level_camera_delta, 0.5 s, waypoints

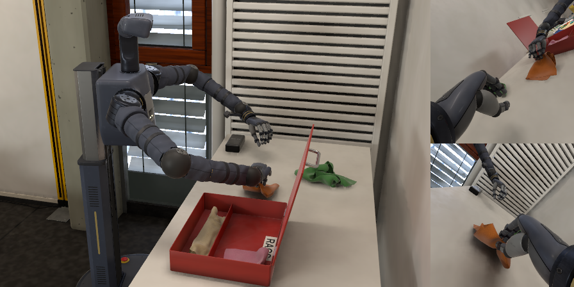R 168 881 1761, 15 87 47, 26 -50 83, 0, tips 16 38 124, 20 53 125, 4 52 125, -12 48 122, -27 88 110. L 208 844 2092, 22 81 -55, -47 58 67, 18, tips 15 -30 124, 21 -63 126, 4 -63 125, -12 -64 122, -28 -66 109. Base. Camera 1747, 0 38 93, 100 0 0

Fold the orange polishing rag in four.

R502441513497509500500t502520492i500487495m501494497r500500500l500502499 L500500500500500500501t500501500i500500500m499500500r500499500l500500500 B500500500
